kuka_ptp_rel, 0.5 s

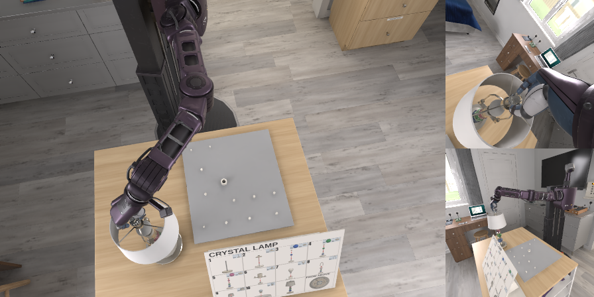R joints 111 63 64 44 -112 -71 35, 51 -772 416, 0 0 -100, -80 -60 -1, 16, tips 11 19 104, 13 59 105, 6 36 59, -8 34 52, -18 32 47. Torso joints 724. Base. Camera 324 -924 1248, -8 42 -91, 99 12 -3

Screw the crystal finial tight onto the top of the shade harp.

PTP_REL {A1 31.06, A2 -2.18, A3 -0.95, A4 11.41, A5 17.06, A6 9.82, A7 -80.23}
GRIP(16.2)
SET_thumb({thumb_x 1.2, thumb_y -0.7, thumb_z 0.1})
SET_index({index_x -0.1, index_y 2.7, index_z 0.1})
SET_middle({middle_x 0.0, middle_y 0.0, middle_z 3.9})
SET_ring({ring_x 0.0, ring_y -0.1, ring_z 3.0})
SET_little({little_x -0.3, little_y 0.0, little_z 2.9})
